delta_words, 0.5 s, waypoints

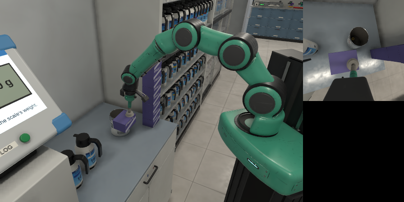R -106 612 936, -8 94 32, 53 -24 82, 0. Camera 816, 1 49 87, 100 -1 0

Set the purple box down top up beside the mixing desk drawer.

R right 1 down 104 near 52 tipnear 5 ccw 3 tipleft 1
